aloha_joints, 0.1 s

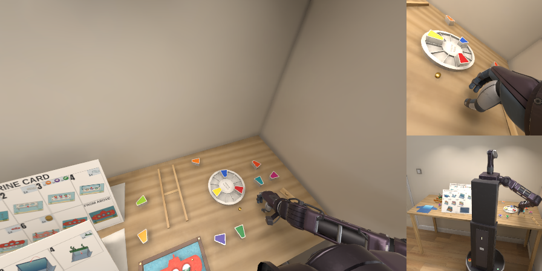R joints -29 66 -20 113 5 -32 70, 307 -316 48, 0 9 -100, 100 -7 -1, 22, tips 13 22 105, 20 56 105, 5 57 105, -8 34 55, -18 33 50. Torso joints 801. Base. Camera 128 -20 724, 68 -14 -71, -21 -98 0
[-0.511, 1.157, -0.352, 1.980, 0.081, -0.551, 1.222, 0.27, 0.013, 0.022, 0.105, 0.020, 0.056, 0.105, 0.005, 0.057, 0.105, -0.008, 0.034, 0.055, -0.018, 0.033, 0.050, 0.801, 0.000, 0.000, 0.000]

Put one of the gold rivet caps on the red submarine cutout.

[-0.461, 1.208, -0.362, 1.861, 0.145, -0.487, 1.196, 0.28, 0.013, 0.022, 0.104, 0.020, 0.056, 0.105, 0.005, 0.057, 0.105, -0.008, 0.034, 0.055, -0.017, 0.033, 0.049, 0.801, 0.000, 0.000, 0.000]
